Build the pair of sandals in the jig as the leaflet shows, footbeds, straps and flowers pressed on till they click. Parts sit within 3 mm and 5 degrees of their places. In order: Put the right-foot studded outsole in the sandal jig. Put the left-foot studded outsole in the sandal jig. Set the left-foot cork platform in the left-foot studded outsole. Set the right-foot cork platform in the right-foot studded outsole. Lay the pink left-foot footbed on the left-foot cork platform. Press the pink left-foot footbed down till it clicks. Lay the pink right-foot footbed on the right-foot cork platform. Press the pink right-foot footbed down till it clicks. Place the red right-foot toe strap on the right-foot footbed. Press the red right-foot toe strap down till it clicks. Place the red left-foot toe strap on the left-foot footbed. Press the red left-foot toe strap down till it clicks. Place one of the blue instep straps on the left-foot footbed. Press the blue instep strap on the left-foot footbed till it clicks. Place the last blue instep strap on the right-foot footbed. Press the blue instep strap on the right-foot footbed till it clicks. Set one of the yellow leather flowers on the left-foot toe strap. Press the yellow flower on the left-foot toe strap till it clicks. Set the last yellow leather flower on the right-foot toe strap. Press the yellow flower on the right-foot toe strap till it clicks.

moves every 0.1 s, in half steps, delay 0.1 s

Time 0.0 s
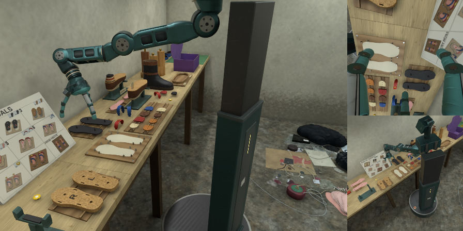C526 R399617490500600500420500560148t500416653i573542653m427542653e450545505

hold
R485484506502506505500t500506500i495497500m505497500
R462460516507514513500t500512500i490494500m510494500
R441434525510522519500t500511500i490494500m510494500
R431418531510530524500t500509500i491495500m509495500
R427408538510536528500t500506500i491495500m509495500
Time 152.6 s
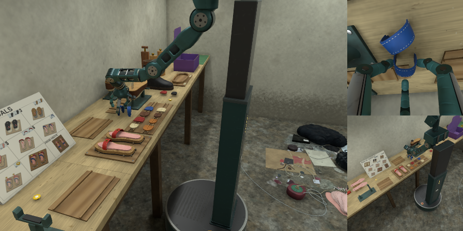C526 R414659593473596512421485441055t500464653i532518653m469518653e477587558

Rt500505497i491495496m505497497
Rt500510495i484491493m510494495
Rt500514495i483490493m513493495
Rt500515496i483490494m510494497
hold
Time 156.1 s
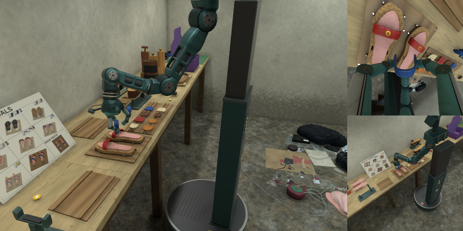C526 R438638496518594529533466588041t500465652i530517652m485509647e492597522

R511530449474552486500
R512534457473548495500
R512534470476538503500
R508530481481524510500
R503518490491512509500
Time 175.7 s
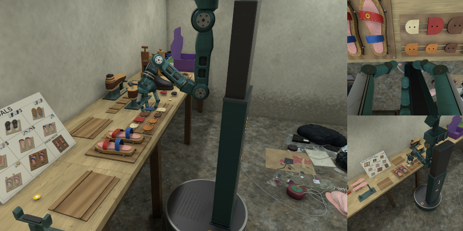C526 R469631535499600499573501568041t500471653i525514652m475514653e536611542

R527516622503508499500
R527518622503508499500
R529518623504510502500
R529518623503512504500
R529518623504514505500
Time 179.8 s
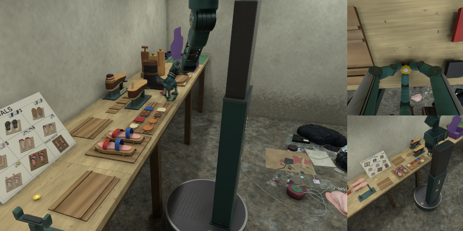C526 R495665647500600500576500565022t500482653i518510653m483510653e522589597

hold
R499474497500498500500
R496450491502498501500
R487444470506500501500
R477446446510500503500
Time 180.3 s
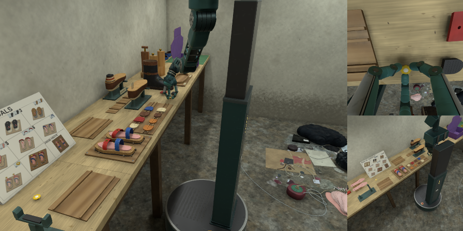C526 R495660647500600500575500566021t500483652i518510652m484509653e523592595

R469452427514502508500
R463460414517504511500
R457466399513502514500
R453470390507496513500
R448474386501490510500
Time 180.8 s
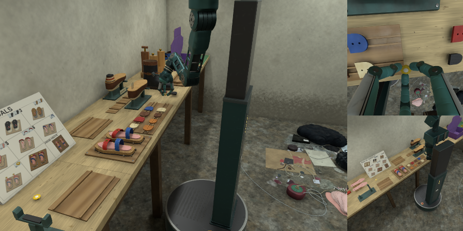C526 R486647627492599513577498564021t500483652i518510652m484509653e525605570

R448478386498486508500
R448482386494482506500
R448486386492478502500
R446488386490476497500
R446490386489474494500
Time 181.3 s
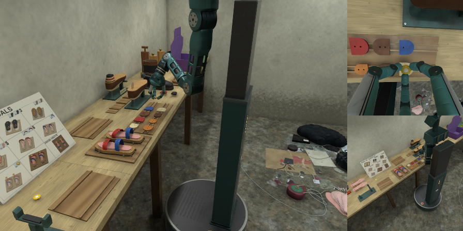C526 R472641596484598510567503574021t500483652i518510652m484509653e527610553

R446492386490472493500
R446494386492470489500
R444494385495470488500
R445496384496470486500
R445498384498472487500m512495494
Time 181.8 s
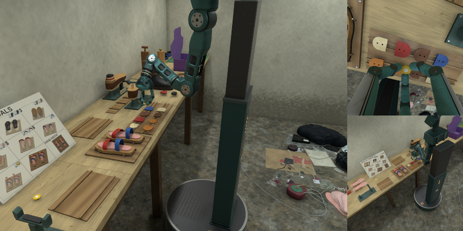C526 R457639564492600501545502589021t500483652i518510652m484509653e522610549

R445500384499474490500m512495494
R445502384498476495500m512495494
R445502384498480499500m512495494
R445504384497482501500m512495494
R446506385497482501500m512495494
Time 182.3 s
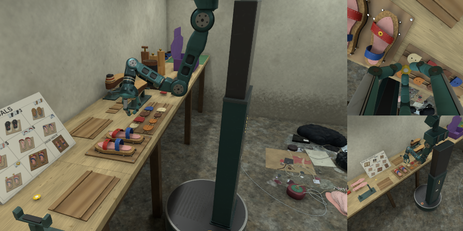C526 R443639532500600501524499597021t500483652i518510652m484509652e507606544

R446510385499484502500m512495495
R446512385499484502500m512495495
R447516387497484501500m512495494
R450522395497484501500m512495494
R461524420499490502500m512495494
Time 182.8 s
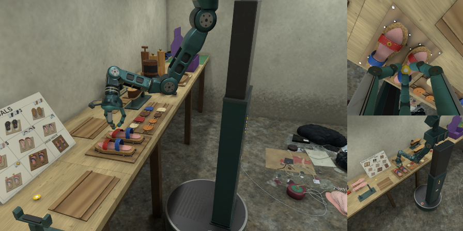C526 R428642501501600500508500600021t500483652i518510652m484509653e492599533

R476522448499494502500m512495494
R489516474m512495494
Rm512495494
R500500500m512496494
Rm512496494
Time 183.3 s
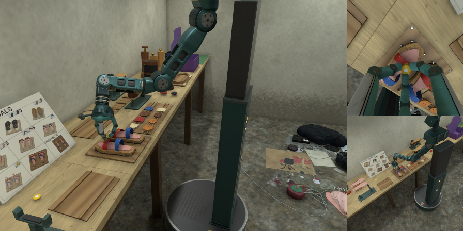C526 R423647488501600500502500600021t500483652i518510652m484509652e486594526

Rm512496494
Rm512496495
R500502500m512496495
R499506502m512496495
R499510502500498500500m512496494
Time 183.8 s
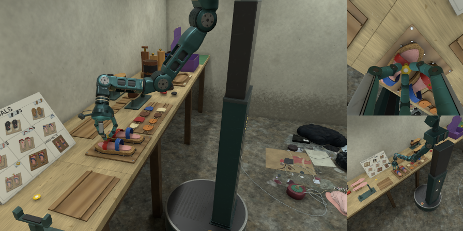C526 R423647488500600499502501600021t500483652i518510652m484509652e486594526

R500512500m512496494
R500512500m512496494
R500512500m512496495
Rt500507497m512496495
Rm512496495
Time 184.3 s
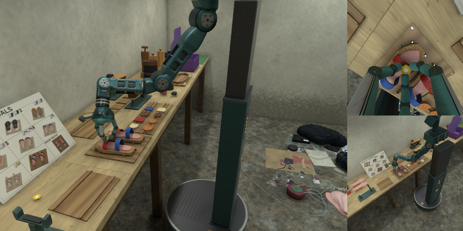C526 R423650488500600500502500600021t500483652i518510652m484509652e486594526

R500500500m512496495
Rm512496495
Rt500506497i490494495m511497495
Rt500503499i496498498m505499498
Rt500499500i501500500m499500500
Rt500499500
Rt500498500i501501500m499501500
Rt500498500i502501500m498501500
Rt500498500i502501500
Rt500498500
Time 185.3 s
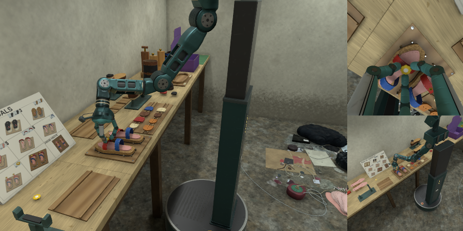C526 R422650488500600499502501600027t500479653i520512652m481511653e486594526

Rt500498500i499500500m499501500
R500492500t500498500
R500482500
R500480500
R500484500
R500490500
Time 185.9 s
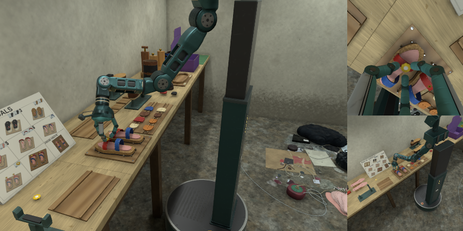C526 R423648488500600499502501600029t500477653i520511652m480511653e486594526

hold
hold
Rt500502500i499499500m502499500
Rt500505500i496498500m505497500
Rt500505500
Rt500505500i496498500m505497500
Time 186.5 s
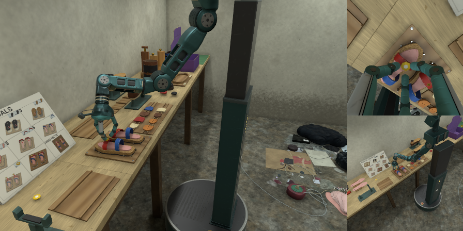C526 R422646488500600499502501600026t500479653i519511652m482511653e485594526

Rt500505500i496498500m505497500
Rt500505500i496498500m505497500
Rt500505500i496498500m505497500
Rt500504500i496498500
Rt500502499i498499499m502499499
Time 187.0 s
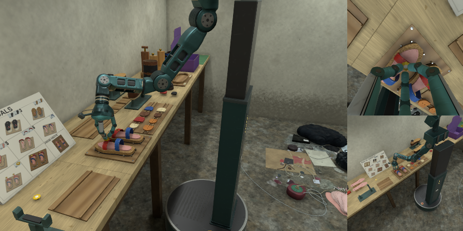C526 R422646488500600499502501600010t500487653i513507652m489506653e485594526

Rt500507496i491495495m510494494
Rt500501500i499500500m501499500
Rt500505498i494497497m506496496
R499500502t500501500i499499500m502499499
Rt500499501i501500501m498501501
R499502502t500498501
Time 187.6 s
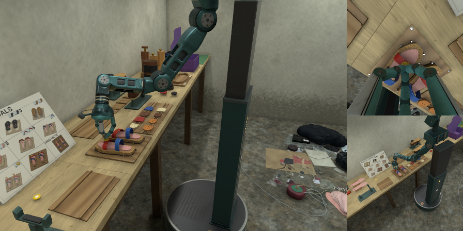C526 R422646489500600500502500600001t500491651i508505651m493504651e485594526

R500504500
R500504500502500501500
R500510500
R502516501
R502520501
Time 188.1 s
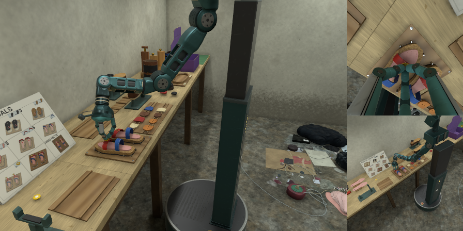C526 R422648489500600500501500600003t500490652i509505652m492505652e485594526

R504530502
R504538502i500500501
R504542502t500501500i498499500m502499500
R504544502t500505497i493496496m507496496
Rt500510495i487492492m513492492
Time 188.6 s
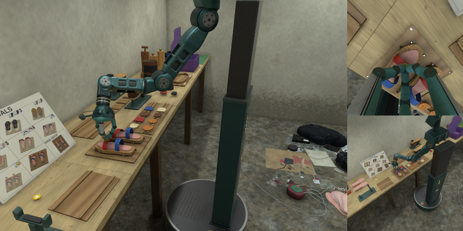C526 R422648489498600499502501600003t500490652i509505652m492505651e485593526

R504544505t500514493i483490489m517490489
Rt500516492i480488486m520488486
R504538509t500516491i480488485m521488485
R504520509t500512494i484491489m516491489
R504496509t500502499i495497497m505497497
R508470523502510496500t500493502i505503502m494503502
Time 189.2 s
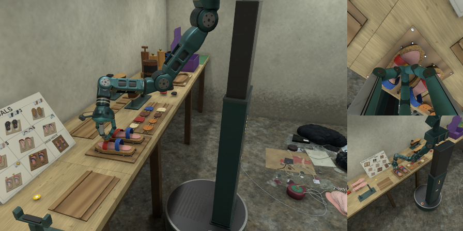C526 R422649488498600499501501600000t500493650i506503649m495503650e486594526

R512444541501520498500t500494503i506503503m494504503
R523448571500536500500t500490502i510506502m490506502
R529470602500554500500t500487501i513507501m487507501
R532490617501562498500t500485500i514508500m486508500
R531500619501560498500
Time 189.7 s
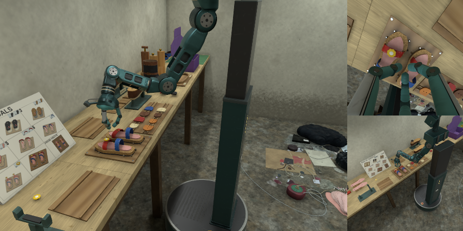C526 R427639504500600499528501596020t500481652i516509652m484509652e494600534

R531506619503556499500
R533508620503554499500
R535510621502552501500
R533510620502546501500
R530510616501538498500
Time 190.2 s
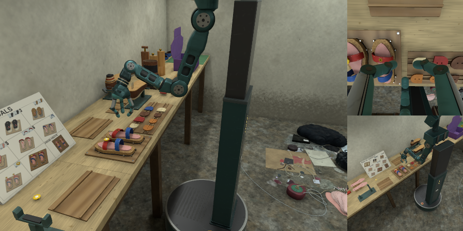C526 R436640537500600499574501568042t500471652i526515652m474515652e510607544

R529510611501530498500
R525508589503520499500
R516504563503510499500
R509502534
hold
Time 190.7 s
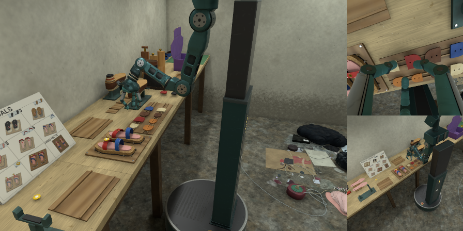C526 R443642563500600499588500547042t500471652i526515652m474515652e516608549

hold
hold
hold
B498500502
B491500512
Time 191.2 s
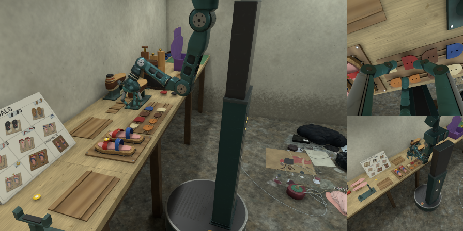C526 R443642564500600500588500547042t500471652i526515652m474515652e516608550

B480500527
B468499543
R507496495 B458498555
R507496495 B451497564
B448497568
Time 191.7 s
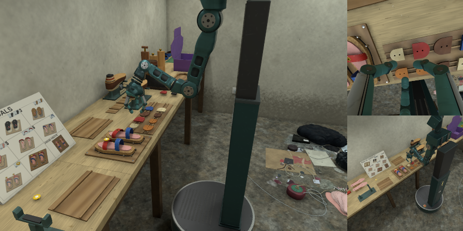C526 R452642547501600500582499557042t500471652i526515652m474515652e526608541

B447497568
R499500502 B449497565
B454497560
B462498550
B472499536
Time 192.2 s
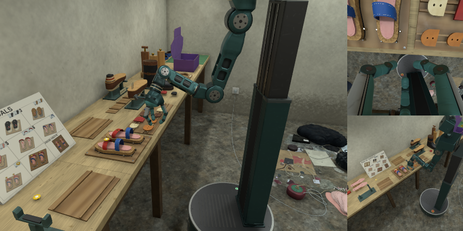C526 R480642513500600500565500576042t500471652i526515652m474515652e553608526

R494502503 B483499521
hold
R492504502
hold
hold
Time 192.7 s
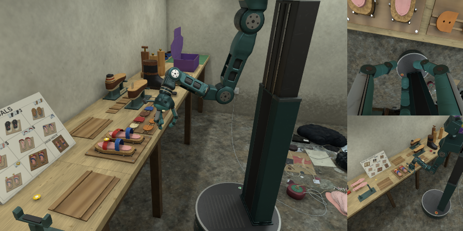C526 R490642506500600500559500581042t500471652i526515652m474515652e561608524

R504498500
hold
hold
hold
hold
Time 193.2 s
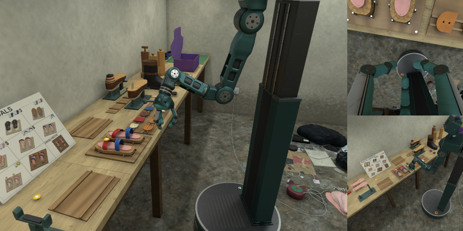C526 R490642506500600500559500581042t500471652i526515652m474515652e561608524

B503500503
B510500511
B519500523
B529501536
R493504496 B537502547
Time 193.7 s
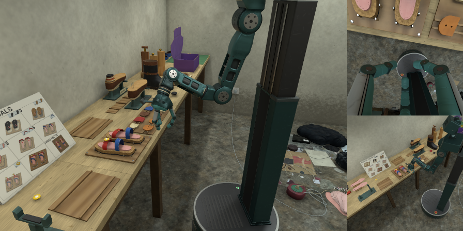C526 R487642503500600500557500582042t500471652i526515652m474515652e557608522

B545502554
B551503560
B557504567
B562505573
B565505575
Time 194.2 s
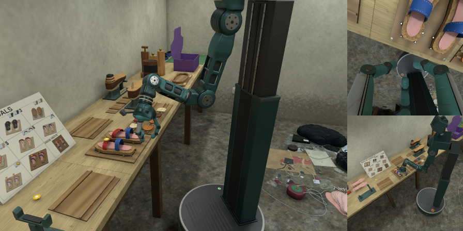C526 R468642475500600500538500592042t500471652i526515652m474515652e534608509

B567505577
B568506578
B568506578
B567505574
B564505570
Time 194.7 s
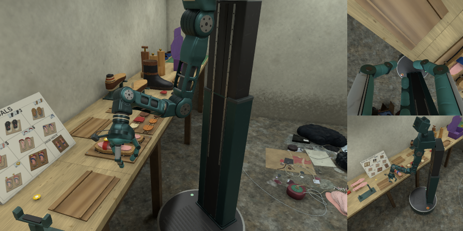C526 R453642430500600500509500600042t500471652i526515652m474515652e506608482

B560505567
B555504561
B549503553
B541503546
B533502537
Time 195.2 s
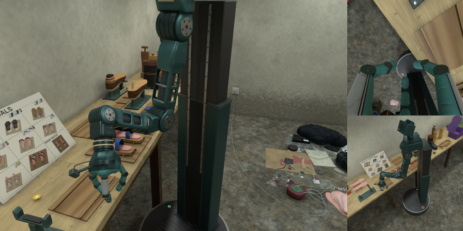C526 R450642389500600501484499599042t500471652i526515652m474515652e488608453

B525502526
B517502516
R500498504 B507501507
hold
hold
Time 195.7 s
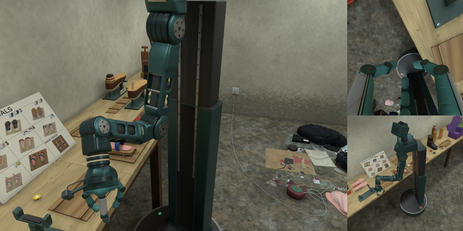C526 R452642374500600501475499597042t500471652i526515652m474515652e483608441

hold
hold
hold
hold
hold
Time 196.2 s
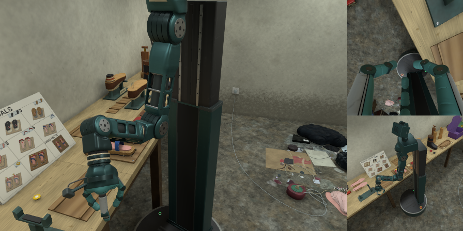C526 R452642375500600500475500597042t500471652i526515652m474515652e484608442

hold
R478482511500502500500 B500500500
R452464522500506500500
R421452532500516500500
R402450542500526500500
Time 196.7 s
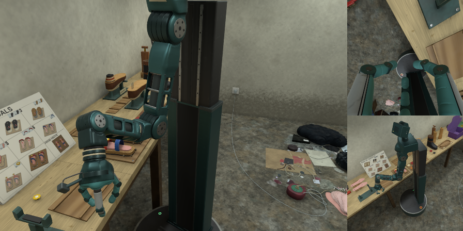C526 R447638377500600500477500597042t500471652i526515652m474515652e481608441

R391456550500536500500
R386466552500542500500
R384480551502550501500
R384492551502556501500
R384506551502558501500
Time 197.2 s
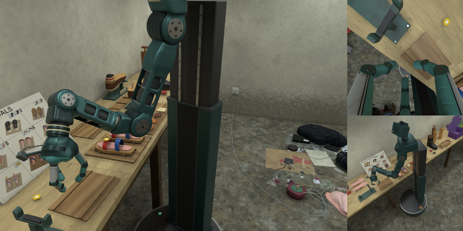C526 R417628390501600500513500599042t500471652i526515652m474515652e467604439

R384520551501558503500
R389538549501556503500
R397556547501554503500
R411576538501544503500
R428586532501532503500
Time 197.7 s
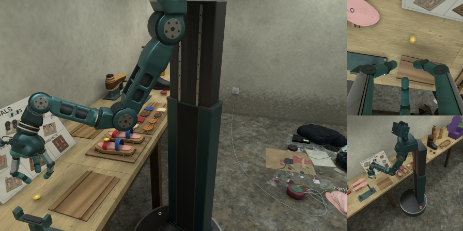C526 R387635404501600500562499579042t500471652i526515652m474515652e455599442

R453578520501520503500
R475562509
R492534502501502503500
R500512500
R503502499499500502500
